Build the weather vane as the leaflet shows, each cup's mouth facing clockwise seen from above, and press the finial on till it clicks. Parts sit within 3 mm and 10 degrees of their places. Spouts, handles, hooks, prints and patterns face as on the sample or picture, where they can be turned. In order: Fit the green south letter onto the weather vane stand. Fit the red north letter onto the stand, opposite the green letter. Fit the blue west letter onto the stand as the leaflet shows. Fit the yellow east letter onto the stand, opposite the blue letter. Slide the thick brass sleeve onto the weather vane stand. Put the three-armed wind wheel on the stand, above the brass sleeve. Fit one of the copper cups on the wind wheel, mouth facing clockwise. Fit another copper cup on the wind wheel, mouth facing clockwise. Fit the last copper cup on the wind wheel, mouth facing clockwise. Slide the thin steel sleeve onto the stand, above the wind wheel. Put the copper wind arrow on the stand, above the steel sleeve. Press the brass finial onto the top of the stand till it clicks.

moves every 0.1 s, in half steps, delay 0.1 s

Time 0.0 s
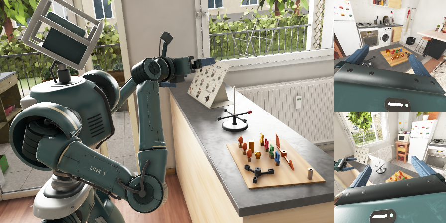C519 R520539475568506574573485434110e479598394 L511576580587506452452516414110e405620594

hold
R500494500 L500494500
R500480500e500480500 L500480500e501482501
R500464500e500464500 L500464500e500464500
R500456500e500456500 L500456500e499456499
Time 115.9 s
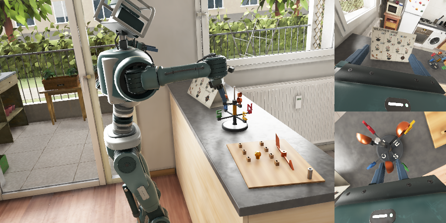C519 R565614601530595495480501402031e543555530 L480558734595528515515501401110e393600690

R489432498499500499500
R499428480498500496500
R512438454498498493497
R527466427498498493497
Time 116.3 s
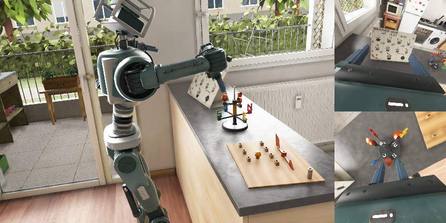C519 R564600599533594494481500402031e542549528 L480558734595528515515500401110e393600690

R535496407498498493500
R536516400498498493500
R536522400498498493500
R537524401498498493500
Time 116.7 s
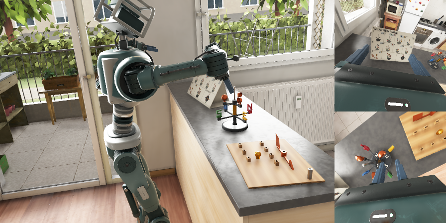C519 R571599579538592494482501402028e540548511 L480558734595528515515501401110e393600690

R537526401498498493500e466512414
R536526400498498493500
R536524402500498494500
R536526402498498496500
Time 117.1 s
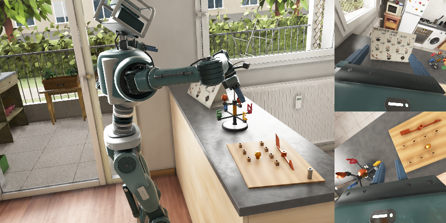C519 R579604558543590494484501401028e533551492 L480558734595528515515501401110e393600690

R537528401498498493500
R536526402498498493500
R534526401498498493500
R536526402498498493500e453510454
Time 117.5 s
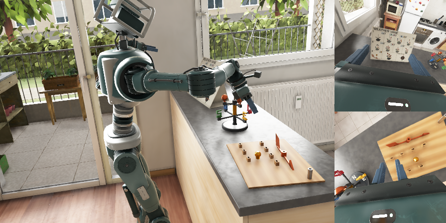C519 R586610540547588494485500401028e523556478 L480558734595528515515501401110e393600690

R536526402500498494500
R537524404500498494500
R535524404498498493500
R533526408498498493500
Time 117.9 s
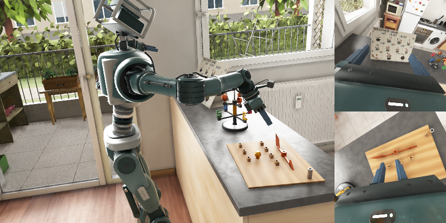C519 R593615519551586494487500401028e513559469 L480558734595528515515501401110e393600691

R532524410500498494500
R533526411500498494500
R533524411500500492500e481502488
R531524414500500492500
